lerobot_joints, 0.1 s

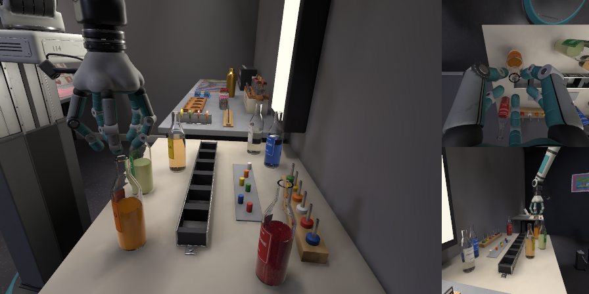R joints 34 37 106 0 38 -80, 494 -291 241, 0 0 -100, 69 72 0, 47, tips 0 -33 146, 29 -10 146, 18 24 146, -18 25 146, -29 -10 146. Torso joints 861. Base. Camera 747 -640 401, -17 90 -39, 98 20 4
{"j1.pos": 33.9, "j2.pos": 36.6, "j3.pos": 105.6, "j4.pos": 0.1, "j5.pos": 37.6, "j6.pos": -80.1, "grip.pos": 30, "thumb_x.pos": 0.0, "thumb_y.pos": -33.5, "thumb_z.pos": 145.8, "index_x.pos": 28.7, "index_y.pos": -9.6, "index_z.pos": 145.7, "middle_x.pos": 17.9, "middle_y.pos": 24.5, "middle_z.pos": 145.6, "ring_x.pos": -17.7, "ring_y.pos": 24.5, "ring_z.pos": 145.8, "little_x.pos": -28.7, "little_y.pos": -9.6, "little_z.pos": 145.7, "t1.pos": 861.1, "forward.pos": 0.0, "left.pos": 0.0, "turn_left.pos": 0.0}

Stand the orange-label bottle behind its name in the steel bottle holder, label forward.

{"j1.pos": 33.9, "j2.pos": 36.6, "j3.pos": 105.5, "j4.pos": 0.0, "j5.pos": 37.8, "j6.pos": -80.1, "grip.pos": 32, "thumb_x.pos": 0.0, "thumb_y.pos": -33.3, "thumb_z.pos": 146.6, "index_x.pos": 31.3, "index_y.pos": -10.1, "index_z.pos": 146.3, "middle_x.pos": 19.8, "middle_y.pos": 26.5, "middle_z.pos": 146.2, "ring_x.pos": -19.7, "ring_y.pos": 27.0, "ring_z.pos": 146.5, "little_x.pos": -31.3, "little_y.pos": -10.1, "little_z.pos": 146.3, "t1.pos": 861.1, "forward.pos": 0.0, "left.pos": 0.0, "turn_left.pos": 0.0}
